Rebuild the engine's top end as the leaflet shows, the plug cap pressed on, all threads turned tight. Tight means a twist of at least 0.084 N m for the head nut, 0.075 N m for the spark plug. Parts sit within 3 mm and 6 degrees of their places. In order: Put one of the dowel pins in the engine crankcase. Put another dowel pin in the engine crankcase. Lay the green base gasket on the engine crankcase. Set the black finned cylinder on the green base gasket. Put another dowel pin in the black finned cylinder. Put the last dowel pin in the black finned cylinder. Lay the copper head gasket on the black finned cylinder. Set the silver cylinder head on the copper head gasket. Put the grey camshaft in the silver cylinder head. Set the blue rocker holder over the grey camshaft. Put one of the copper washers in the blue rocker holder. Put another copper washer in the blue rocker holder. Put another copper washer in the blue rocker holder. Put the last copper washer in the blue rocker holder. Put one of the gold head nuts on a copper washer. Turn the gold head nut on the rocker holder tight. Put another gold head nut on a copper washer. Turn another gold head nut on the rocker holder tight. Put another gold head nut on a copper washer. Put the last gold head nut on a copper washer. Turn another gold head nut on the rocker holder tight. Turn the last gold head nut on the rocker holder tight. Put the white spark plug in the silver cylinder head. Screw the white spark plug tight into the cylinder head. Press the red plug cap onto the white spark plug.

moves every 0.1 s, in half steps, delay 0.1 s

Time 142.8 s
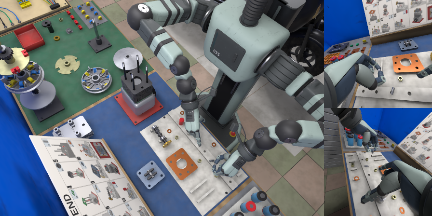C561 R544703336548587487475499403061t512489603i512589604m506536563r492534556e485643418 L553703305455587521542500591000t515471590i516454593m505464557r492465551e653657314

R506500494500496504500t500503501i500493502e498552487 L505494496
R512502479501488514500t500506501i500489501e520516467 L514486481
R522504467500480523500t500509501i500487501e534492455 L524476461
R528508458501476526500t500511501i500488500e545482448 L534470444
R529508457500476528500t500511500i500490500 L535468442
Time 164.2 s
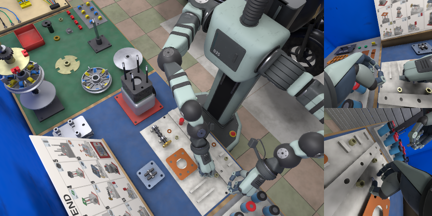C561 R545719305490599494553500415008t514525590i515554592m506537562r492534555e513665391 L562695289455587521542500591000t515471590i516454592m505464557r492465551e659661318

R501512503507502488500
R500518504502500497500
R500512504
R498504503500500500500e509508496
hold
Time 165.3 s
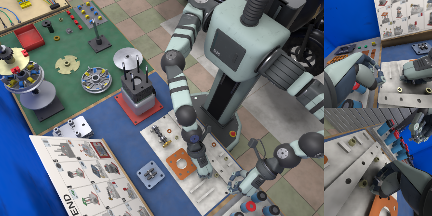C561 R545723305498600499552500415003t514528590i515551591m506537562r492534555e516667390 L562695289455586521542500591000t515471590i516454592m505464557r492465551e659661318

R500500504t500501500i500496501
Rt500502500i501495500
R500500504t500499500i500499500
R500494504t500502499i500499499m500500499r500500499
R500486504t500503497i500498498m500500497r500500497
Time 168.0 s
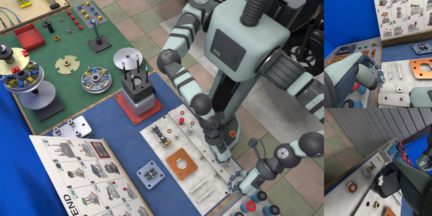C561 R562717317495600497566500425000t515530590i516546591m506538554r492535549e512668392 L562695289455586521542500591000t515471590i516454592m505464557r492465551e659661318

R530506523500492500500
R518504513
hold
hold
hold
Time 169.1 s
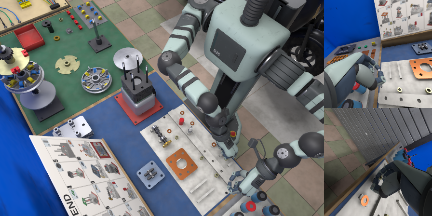C561 R569720321496600497570501428000t515530590i516546591m506538554r492535549e513670392 L562695289455586521542500591000t515471590i516454592m505464557r492465551e659661318

hold
hold
hold
R499500502
hold
R499500502
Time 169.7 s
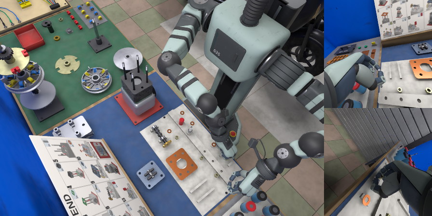C561 R568721321496600497569501428000t515530590i516546591m506538554r492535549e513671392 L562695289455586521542500591000t515471590i516454592m505464557r492465551e659661318

hold
hold
Rt501502500i501497499
Rt500501500i500499500
R500500504t500499500i500501500
hold
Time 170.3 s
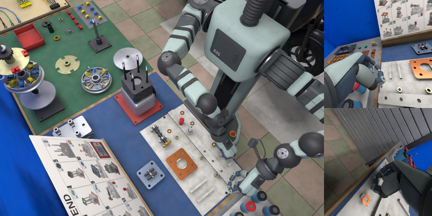C561 R568721321496600497569501428000t515530590i516546592m506538554r492535549e513671392 L562695289455586521542500591000t515471590i516454592m505464557r492465551e659661318

Rt500499500i500501500
Rt500499500i500501500
Rt500497500i499503500
Rt500497500i499504500
Rm500500501r500500501
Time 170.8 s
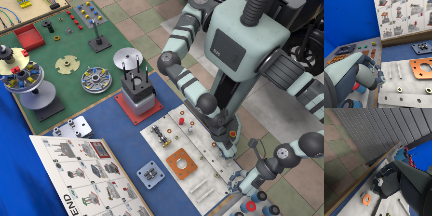C561 R568721321496600497569501428003t514528590i515549591m506538554r492535549e512671392 L562695289455586521542500591000t515471590i516454592m505464557r492465551e659661318

Rt500499500i500502500m500499504r500499503
Rt500501500m500500505r500499505
Rm500500505
Rm500499504r500500503
Rr500500502
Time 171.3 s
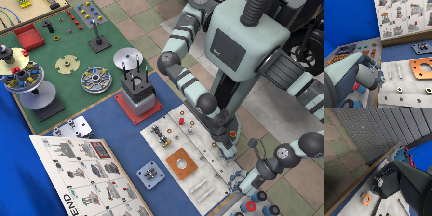C561 R568721321496600497569501428005t514527590i515552591m506537560r492534553e512671392 L562695289455586521542500591000t515471590i516454592m505464557r492465551e659661318

R501498503497500501500
R501498503490500508500
R502498504483500516500m500500501
R501498505480500521500
R501498505479502523500e500502500
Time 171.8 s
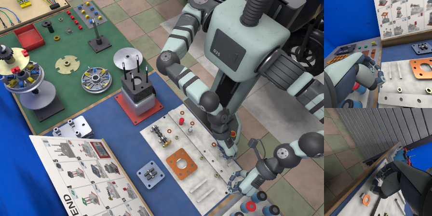C561 R568721321488599489569500428004t515527590i515552591m506536562r492534555e512671392 L562695289455586521542500591000t515471590i516454592m505464557r492465551e659661318

R504498505478500522500
R504500505477500523500
R501500505478500524500
R503498507478500524500
R504498505480500521500
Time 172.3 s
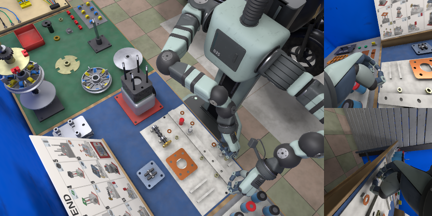C561 R568721321467589470569500427004t515527590i515552591m506536562r492534555e512670392 L562695289455586521542500591000t515471590i516454592m505464557r492465551e659661318

R502498504482500517500e509500496
R501500503489500510500
hold
hold
hold
R502498504499502502500t500503500i500497500
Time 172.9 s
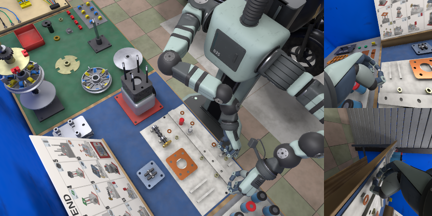C561 R568721321458582461569500427004t515527590i515552591m506536562r492534555e513669391 L562695289455587521542500591000t515471590i516454592m505464557r492465551e659661318

Rt500504500i500496500
R502498504500502500500i500496500
Rt500498500i500495500
Rt500499500i500499500
Rt500502499i500498499m500500499r500500499
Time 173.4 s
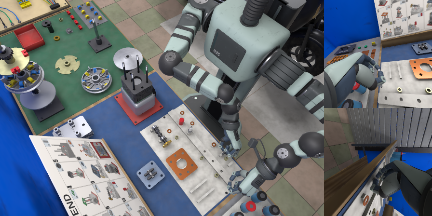C561 R569721321457582461568500426001t514529590i515547592m506536562r492534555e514669391 L562695289455586521542500591000t515471590i516454592m505464557r492465551e659661318

Rm500500497r500500497
Rt501504499i501498499
Rm500500497
Rm500500497r500500498
Ri500497499
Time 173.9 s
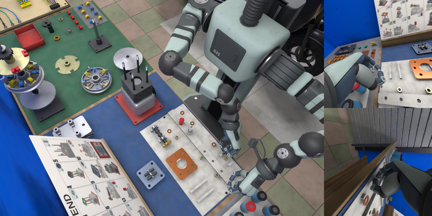C561 R568721321457582461568500426000t515530590i516547592m506536559r492534552e514669391 L562695289455587521542500591000t515471590i516454592m505464557r492465551e659661318

Rm500500498r500501498
Rm500501498
Rt500503499r500501499
hold
hold
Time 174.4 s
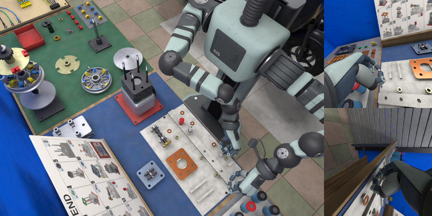C561 R569721321457582461568500426000t514530590i516547592m506537556r492535550e514669391 L562695289455586521542500591000t515471590i516454592m505464557r492465551e659661318

R501494503
R499488502
R501484503
R500484504
hold
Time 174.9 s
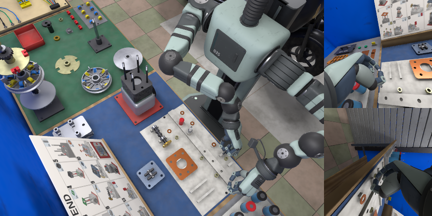C561 R569718321457582461568500426000t514530590i515547592m506537556r492535550e514668391 L562695289455586521542500591000t515471590i516454592m505464557r492465551e659661318

hold
hold
R495476501502502497500
R488454504504504493500
R479444511507508488500e491482506
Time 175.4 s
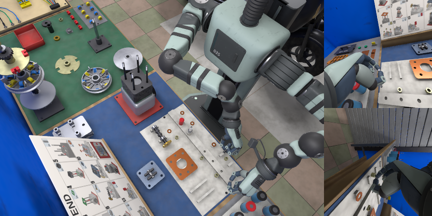C561 R568714321459583462567500426000t514530590i515547592m506537556r492535550e513667391 L562695289455586521542500591000t515471590i516454592m505464557r492465551e659661318

R475444518510512483500e483470509
R472454527513516478500e474454512
R468466537514520473500e462452524
R468472541515520472500e456458530
R466474540515520472500e457458532
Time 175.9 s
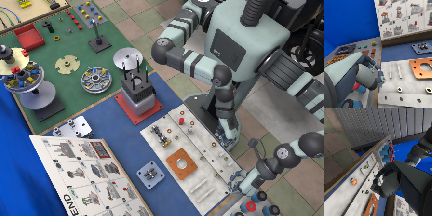C561 R561703328472593477556496417000t514530590i515547592m506537556r492535550e507657394 L562695289455586521542500591000t515471590i516454592m505464557r492465551e659661318

R466474540515522472500e458464535
R468476541513522471500e456480539
R468474541513520471500t501504499e456482541
R467474543515520472500e457484544
R467476543512520472500
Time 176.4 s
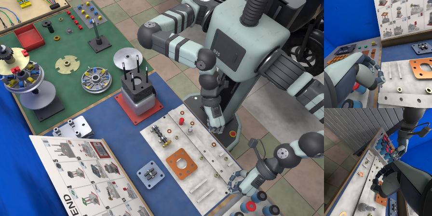C561 R553697339496600492537495407000t514530590i515547592m506537556r492535550e494649404 L562695289455586521542500591000t515471590i516454592m505464557r492465551e659661318

R467478543510520471500
R466478545511520470500
R465478547510520468500 L497496505
R465480547507520469500e454530564 L482492522500504500500
R467480548504520470500e458538566 L463488541500508500500
